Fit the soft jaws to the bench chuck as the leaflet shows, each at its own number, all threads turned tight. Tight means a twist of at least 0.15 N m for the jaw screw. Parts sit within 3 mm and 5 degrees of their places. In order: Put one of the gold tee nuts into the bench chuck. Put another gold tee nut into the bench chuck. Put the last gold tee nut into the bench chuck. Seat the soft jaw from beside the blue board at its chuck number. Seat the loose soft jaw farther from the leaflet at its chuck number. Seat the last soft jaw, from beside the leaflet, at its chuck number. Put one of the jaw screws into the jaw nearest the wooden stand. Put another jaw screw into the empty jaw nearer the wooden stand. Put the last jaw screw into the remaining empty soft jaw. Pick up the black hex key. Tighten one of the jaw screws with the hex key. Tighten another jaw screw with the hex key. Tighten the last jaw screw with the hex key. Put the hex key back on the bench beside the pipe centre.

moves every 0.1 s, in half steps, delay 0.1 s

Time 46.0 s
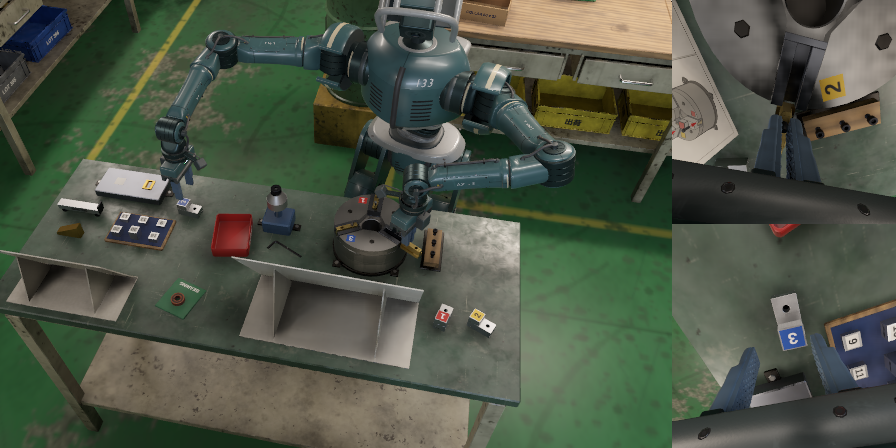C548 R396811559500600500470500405052e422740628 L547800505500600500565500576007e620729503

L497498503
L499498501
hold
L499498501
L488498510e484490499
L471500525
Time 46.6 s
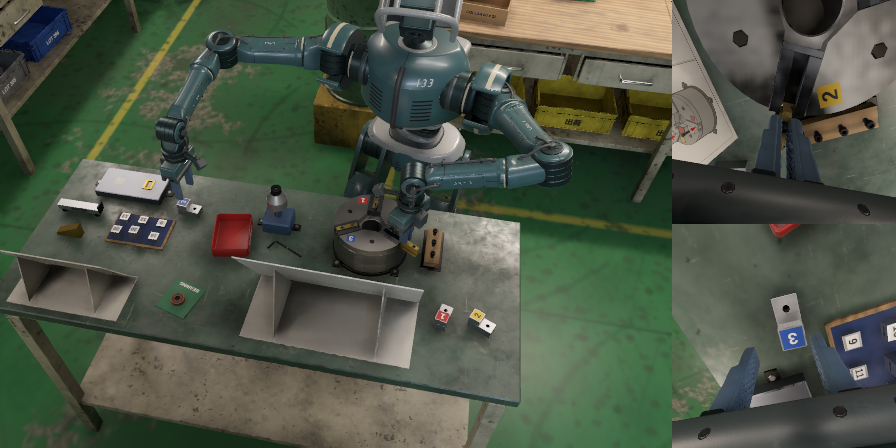C548 R396811559500600500470500405052e422740628 L546800506500600500565500576007e619729503

L461500534
L458500537
L465500530
L478500518
L490500508
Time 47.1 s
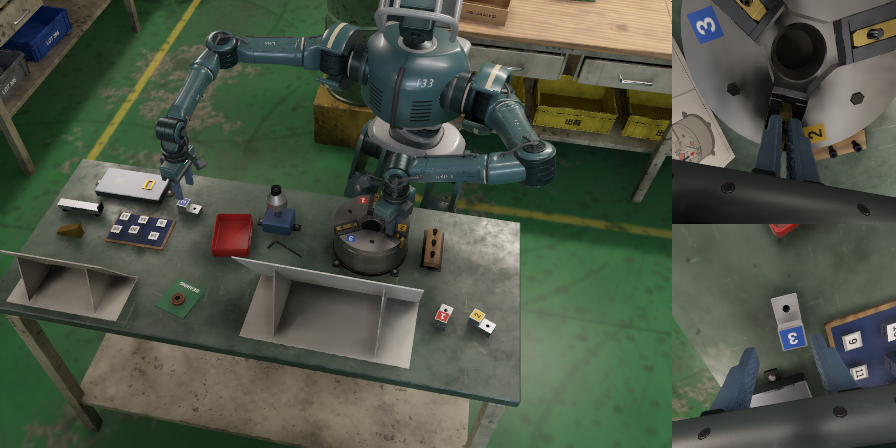C548 R396811559500600500470500405052e422740628 L537800514501600500565500576007e608727502

L497500503
hold
hold
L497500503501502501511
hold
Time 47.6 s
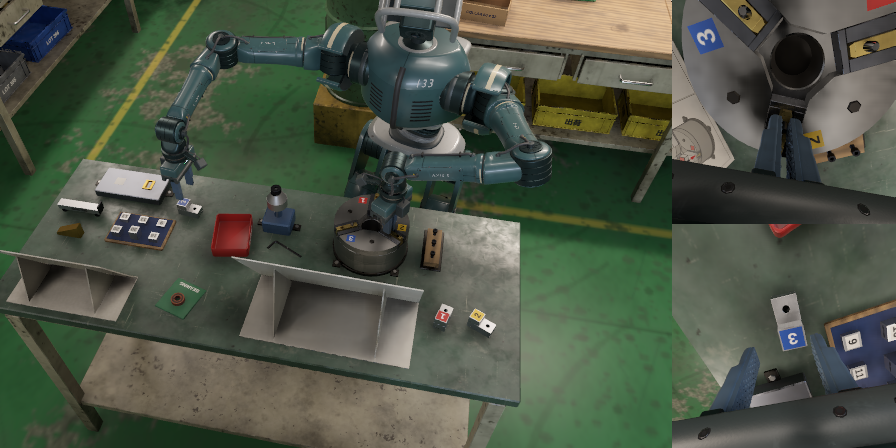C548 R396811559500600500470500405052e422740628 L536800515501600500565500576008e607727502

L499500501500500500500
hold
L501500499
hold
hold
